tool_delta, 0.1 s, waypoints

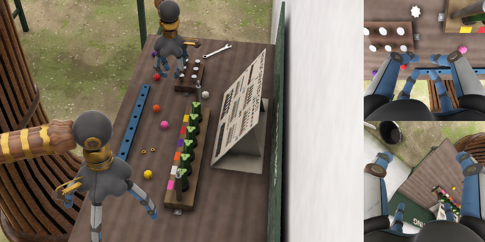R -195 948 644, 0 100 0, 17 0 99, 195, tips 0 -110 179, 109 0 179, 0 109 179, -109 0 179. L -64 1177 1471, 0 100 0, 58 0 -82, 45, tips 0 32 179, 32 0 179, 0 -32 179, -32 0 178. Base. Camera 1328, -1 71 71, 100 2 0

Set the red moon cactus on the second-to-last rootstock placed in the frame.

R500500500500500500500 L506434536501499500501t500500500i500500500m500500500r500500500 B500500500
